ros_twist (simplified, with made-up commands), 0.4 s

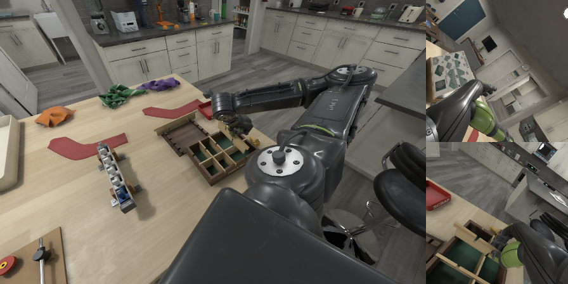R 248 -517 133, 13 -3 -99, -36 -93 -1, 2, tips 15 41 124, 24 58 125, 6 58 125, -10 42 56, -22 41 51. L 505 139 530, 73 -67 8, -68 -74 2, 96, tips 15 12 123, 21 -106 124, 4 -106 125, -13 -107 122, -28 -104 102. Base. Head -57 46. Camera 64 -69 585, 37 -58 -72, -84 -54 0

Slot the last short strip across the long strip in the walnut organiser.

right_twist: {linear: {x: -0.010, y: 0.001, z: -0.002}, angular: {x: 0.01, y: 0.00, z: -0.07}}
right_gripper: {position: 0.001}
right_thumb: {thumb_x: 0.000, thumb_y: 0.000, thumb_z: 0.000}
right_index: {index_x: 0.000, index_y: 0.000, index_z: 0.000}
right_middle: {middle_x: 0.000, middle_y: 0.000, middle_z: 0.000}
right_ring: {ring_x: 0.000, ring_y: 0.000, ring_z: 0.000}
right_little: {little_x: 0.000, little_y: 0.000, little_z: 0.000}
left_twist: {linear: {x: 0.001, y: 0.000, z: 0.000}, angular: {x: 0.00, y: 0.00, z: 0.00}}
left_gripper: {position: 0.096}
left_thumb: {thumb_x: 0.000, thumb_y: 0.000, thumb_z: 0.000}
left_index: {index_x: 0.000, index_y: 0.000, index_z: 0.000}
left_middle: {middle_x: 0.000, middle_y: 0.000, middle_z: 0.000}
left_ring: {ring_x: 0.000, ring_y: 0.000, ring_z: 0.000}
left_little: {little_x: 0.000, little_y: 0.000, little_z: 0.000}
cmd_vel: {linear: {x: 0.000, y: 0.000}, angular: {z: 0.000}}
head: {pan: 0.00, tilt: 0.00}
